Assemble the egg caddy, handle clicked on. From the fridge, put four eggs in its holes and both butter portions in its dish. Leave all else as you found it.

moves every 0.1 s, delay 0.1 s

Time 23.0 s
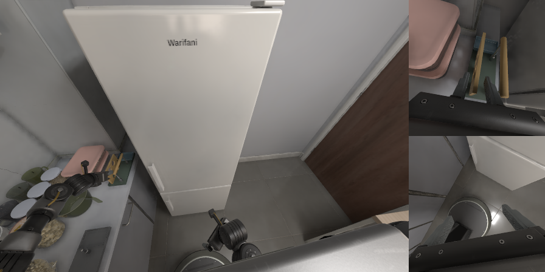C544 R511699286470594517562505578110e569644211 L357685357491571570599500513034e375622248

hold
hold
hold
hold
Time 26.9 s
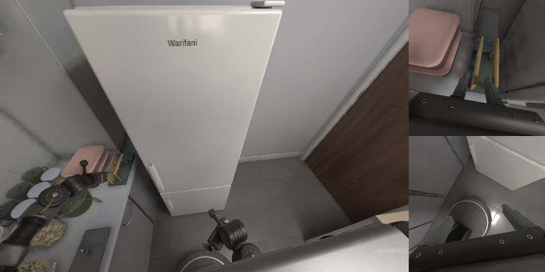C544 R511699286470594517562505578110e569644211 L359679354485570569599508513034e373622242

L498513507
hold
L500502500
hold
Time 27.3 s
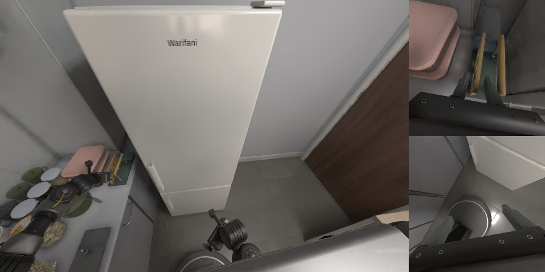C544 R511699286470594517562505578110e569644211 L358685357485570569599508513034e376623247

hold
hold
L500500500500500500466
hold
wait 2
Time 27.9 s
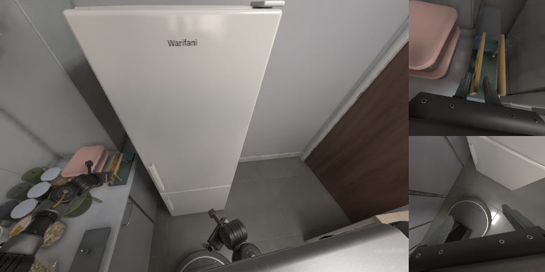C544 R511699286470594517562505578110e569644211 L358685357485570569599508513021e376623247

hold
hold
L501497500
L501493500
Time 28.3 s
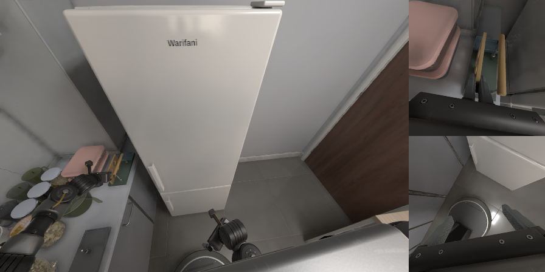C544 R511699286470594517562505578110e569644211 L358685357485570569599509513008e376623247

L501487500
L501481500
L501479500
L501482500
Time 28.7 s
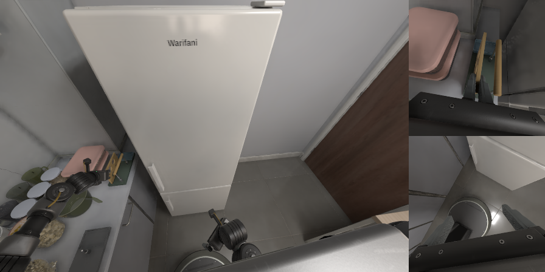C544 R511699286470594517562505578110e569644211 L359679357485570569599509513008e374622246

L501489501
L500495500
hold
hold
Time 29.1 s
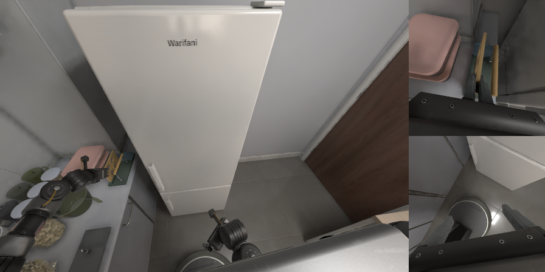C544 R511699286470594517562505578110e569644211 L359676357485570569599508513008e373621245

L500499500
L500498499501500501500
L500490492503502505500
L500481482506504510500
L501469467510506517500
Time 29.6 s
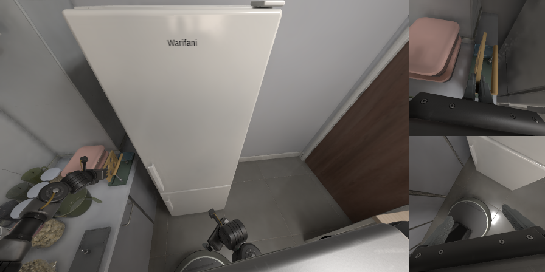C544 R511699286470594517562506578110e569644211 L358673355483568571599513511008e372621243

L504463455513507522500e478486437
L507464445512507524500e480482433
L509470441510506523500
L511479439508504522500
